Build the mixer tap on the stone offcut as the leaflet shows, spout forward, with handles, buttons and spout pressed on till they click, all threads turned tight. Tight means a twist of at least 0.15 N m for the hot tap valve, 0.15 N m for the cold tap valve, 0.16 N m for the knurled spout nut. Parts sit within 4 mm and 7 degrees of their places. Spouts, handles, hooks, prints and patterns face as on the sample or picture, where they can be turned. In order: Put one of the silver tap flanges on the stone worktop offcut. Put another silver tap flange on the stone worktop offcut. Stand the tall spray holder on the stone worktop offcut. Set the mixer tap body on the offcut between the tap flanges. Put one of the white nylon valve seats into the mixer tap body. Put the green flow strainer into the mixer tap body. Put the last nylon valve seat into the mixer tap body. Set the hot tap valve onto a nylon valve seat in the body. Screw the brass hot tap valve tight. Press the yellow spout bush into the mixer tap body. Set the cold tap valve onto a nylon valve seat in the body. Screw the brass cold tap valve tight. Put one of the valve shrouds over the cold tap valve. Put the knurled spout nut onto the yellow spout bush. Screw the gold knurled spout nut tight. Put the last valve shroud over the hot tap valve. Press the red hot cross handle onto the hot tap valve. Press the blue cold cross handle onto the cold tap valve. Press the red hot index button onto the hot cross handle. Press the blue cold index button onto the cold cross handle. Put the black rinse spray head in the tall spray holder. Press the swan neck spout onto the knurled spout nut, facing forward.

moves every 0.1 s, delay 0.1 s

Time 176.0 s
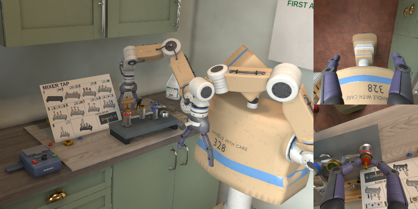C521 R471673688499600501406500466019t500482645i500518645e524590670 L541648529500600500434500575126t500575646i500426647e600575510

R501497500499530500500
R501497499500530500500e496504501
R502497499500530500500e497500498
R502497499500531500500
R502497500500528500500e497502500
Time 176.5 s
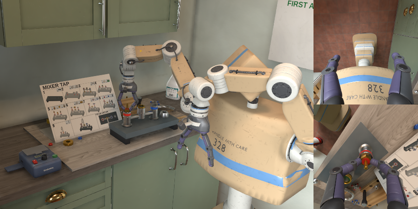C521 R471673688500600500402500521019t500482644i500518645e524592671 L541648529500600500434500575126t500575646i500426647e600575510

R502497500500517500500
hold
hold
Rt500524489i500464481
Rt500508497i500487495
Rt500499500i500501500
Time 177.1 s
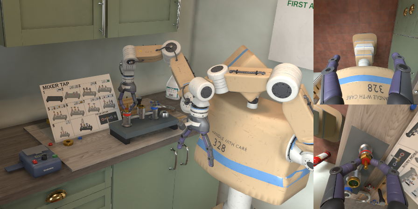C521 R471673688500600500412500547020t500482645i500518646e524593671 L541648529500600500434500575126t500575646i500426647e600575510

Rt500497500i500503500
Rt500496500i500503500
hold
Rt500499500
Rt500499500i500502500
R502498500500496500500t500498500
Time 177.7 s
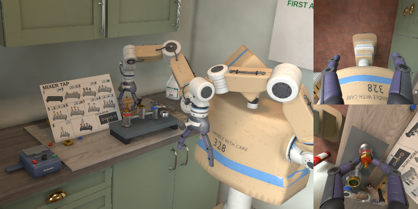C521 R471672688500600500412500547028t500477645i500522646e523593671 L541648529500600500434500575126t500575646i500426647e600575510

R502498500500477500500t500497501i500503501
R502498499500456501500
R502499499500446500500
R502499500500445500500
R502498500500444500500
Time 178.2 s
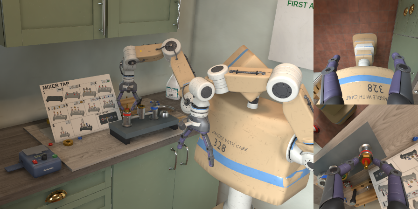C521 R471672688500600500401500484034t500474646i500525647e524590669 L541648528500600500434500575126t500575646i500426647e600575510

R502498499500443500500
R502498500500443500500e496490487
R502499500500444501500
R502498500500445501500
R501498500500448500500
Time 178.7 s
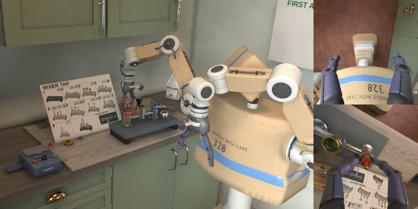C521 R471672688500600500465500407034t500474646i500525647e523585663 L541648528500600500434500575126t500575646i500426647e600575510

R501498500501467500500
hold
R502498499500498501500
Rt500506500i500494500
Rt500503500i500495499
